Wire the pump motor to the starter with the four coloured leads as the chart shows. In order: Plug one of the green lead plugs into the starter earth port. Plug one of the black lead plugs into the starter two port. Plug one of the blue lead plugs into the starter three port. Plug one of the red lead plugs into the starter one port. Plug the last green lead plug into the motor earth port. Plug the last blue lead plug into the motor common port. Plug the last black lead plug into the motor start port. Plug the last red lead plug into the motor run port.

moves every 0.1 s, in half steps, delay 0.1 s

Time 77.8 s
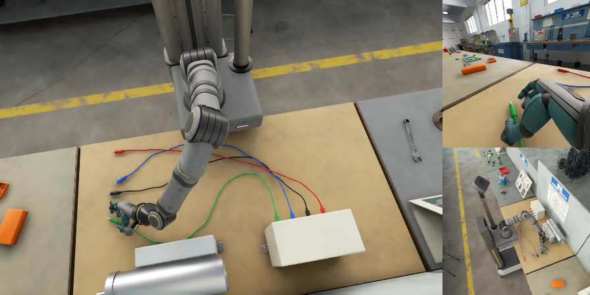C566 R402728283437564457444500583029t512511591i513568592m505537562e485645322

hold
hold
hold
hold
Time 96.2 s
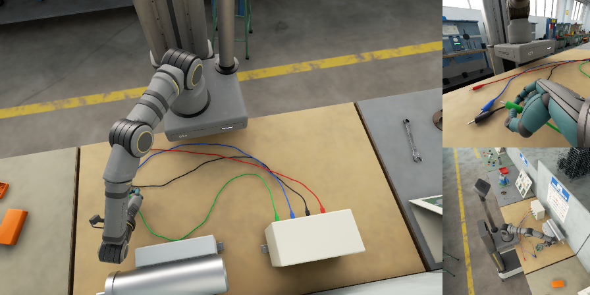C566 R412723305448564557574500567003t515526590i516547591m505537556e436655324

Rt500502499i501495497m500500498
Rt500503499i501494496m500500498
Rt500502499m500501498
R503488513t501504498i501492495m500501499
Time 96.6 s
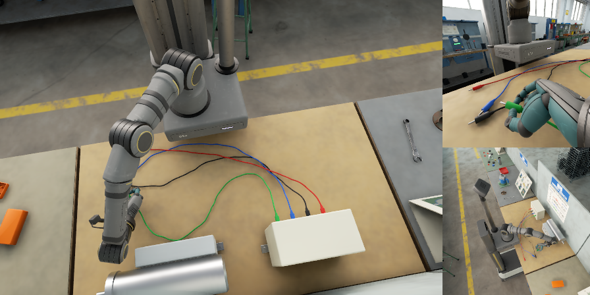C566 R412723305448564557574500567003t515526590i516547591m505537554e436655324

R507468535500496500500t501507497i502490494
R518448549500486497500
R530438548502470496500t501510496i502488493
R541440529502460496500t501512495i503486492
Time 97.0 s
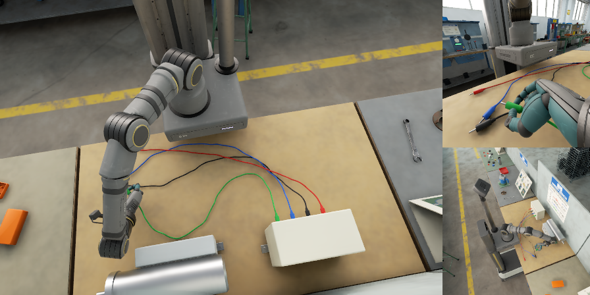C566 R414717311445565553569499572003t515526590i516546591m505538553e436642327

R543450507503454495500t502514493i503484489
R543462489503452495500t502517491i503482487
R542472482503450495500t502513494i503485490m500500499
R540478479503450495500t502510496i502488493
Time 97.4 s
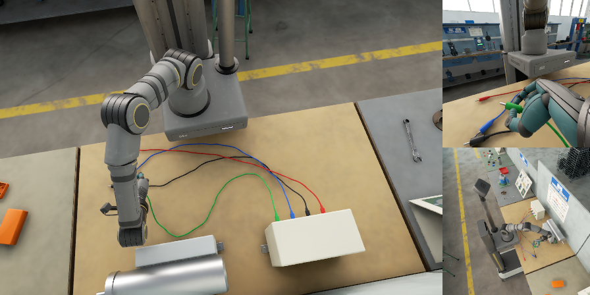C566 R421709311435566538547497588003t514526590i516546592m505538553e442631329

R538480480503452495500i502488492
R535484480503452495500
R535486480503452495500
R535490480501450494500
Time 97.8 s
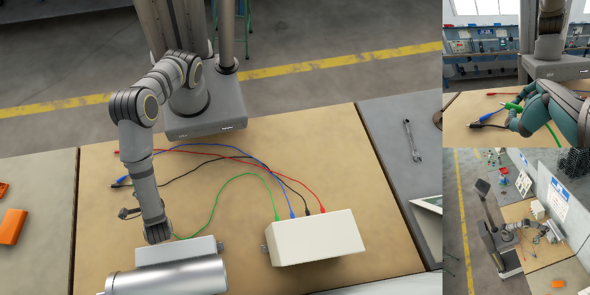C566 R426707308429567522524494597003t515526590i516546592m505538552e448627329

R532490480501450494500
R531492481502450496500
R531492481503452495500
R532494482503452495500
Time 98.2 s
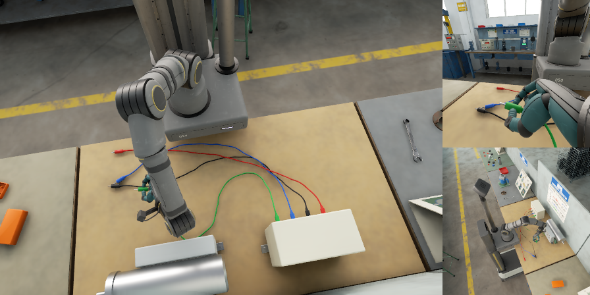C566 R432705303428569499492493599003t515526590i517546592m505538552e453623331

R530494484503452495500
R529496485502450496500
R528496483501450494500
R528496483501450494500
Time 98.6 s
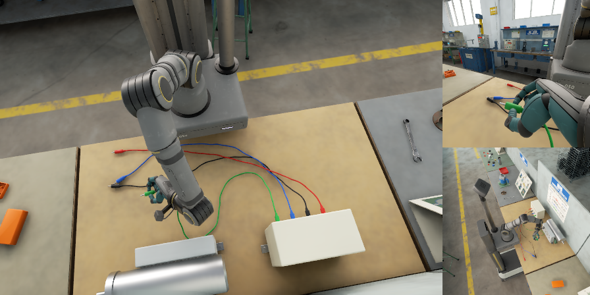C566 R437705300431571483468492594003t515526590i517546592m505538552e456619333

R528496483502452493500
R526498485503452495500
R526498485503452495500
R526500485502450496500
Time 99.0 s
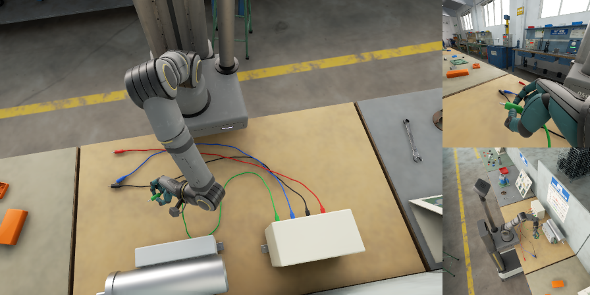C566 R443704297443574464440492580003t515526590i517546592m505538552e459615337

R525498483502450496500
R526500482502450493500
R525500483502452493500
R525500483502452493500
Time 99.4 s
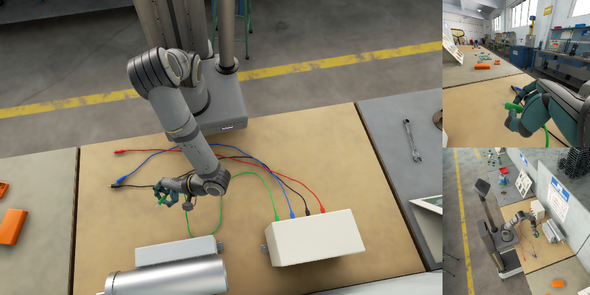C566 R448705294457576451420493559003t515526590i517546592m505538552e460611341

R525500483502452496500
R526502482502450496500
R525502483503450495500
R525502483502450493500e494484528
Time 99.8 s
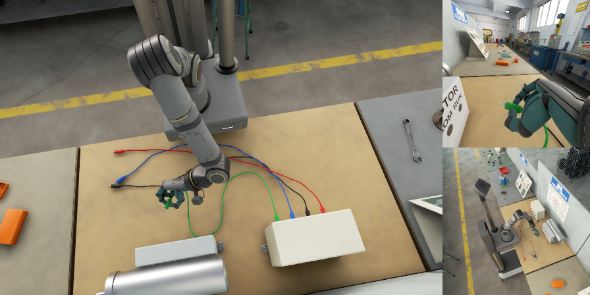C566 R452705291472577443408495538003t515526590i517546592m505538552e461608345

R523504484502452493500
R524506481502452493500
R525508480502452496500
R524514476502454496500t503510496i502488491
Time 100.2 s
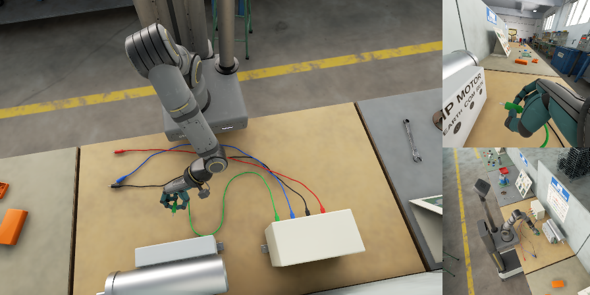C566 R457706288494579439400498507003t515526590i517546592m505538552e460605349

R523524471502458496500
R519534462502468496500
R514546456500480497500
R510548454i503488492
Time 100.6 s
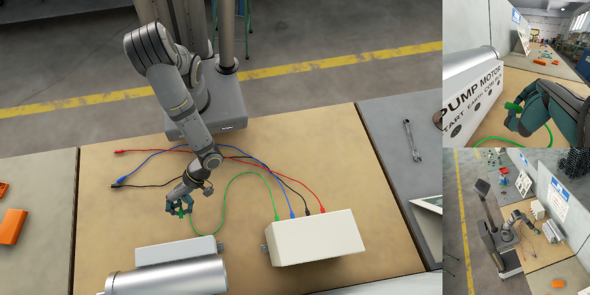C566 R461710283507579440401499488003t516526590i516546592m505538552e459607346

R506542459
R504528469
R502514483500500500500
Rm500500501
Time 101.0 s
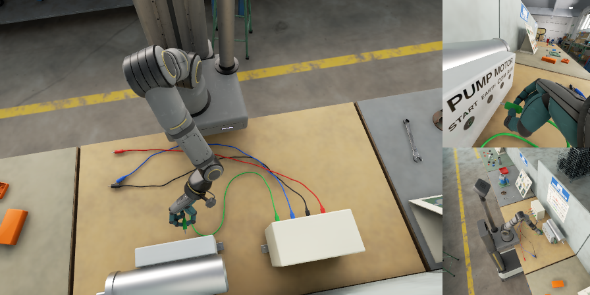C566 R462717277509579440401500486003t516526590i516546592m505538552e458613339

R499500498t501510496
hold
hold
hold
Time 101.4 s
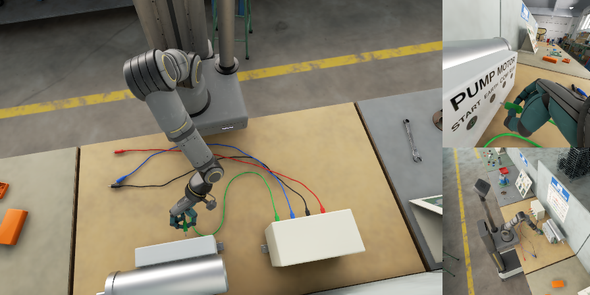C566 R462717277509579440401500486003t516526590i516546592m505538553e458613339

hold
R499498493490498497500
R500498487482496496500
R501500482479496496500
R501500482483496498500
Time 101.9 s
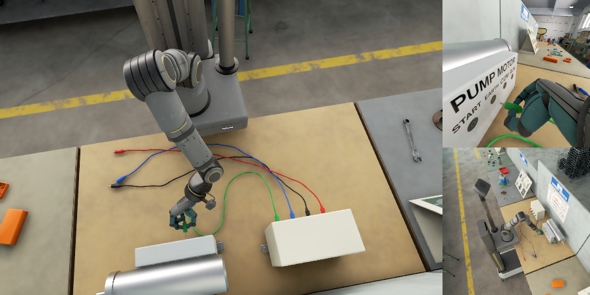C566 R462716275510576435401500485003t516526590i516546592m505538553e458614338

R501500482
R500500484
R502500486
R504500486500502500500
